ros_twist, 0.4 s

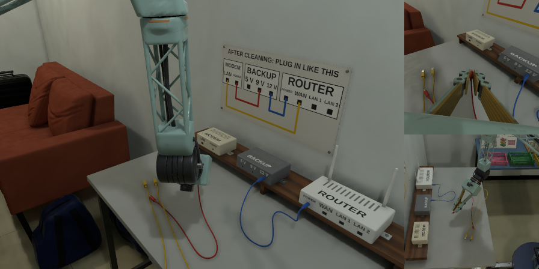R 773 -206 114, 60 54 -59, 66 -75 -1, 11. Base. Camera 246 -870 672, 57 70 -44, 78 -63 1

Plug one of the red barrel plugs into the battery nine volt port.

twist: {linear: {x: 0.084, y: -0.082, z: -0.006}, angular: {x: 0.00, y: 0.00, z: -0.68}}
gripper: {position: 0.000}
cmd_vel: {linear: {x: 0.000, y: 0.000}, angular: {z: 0.000}}
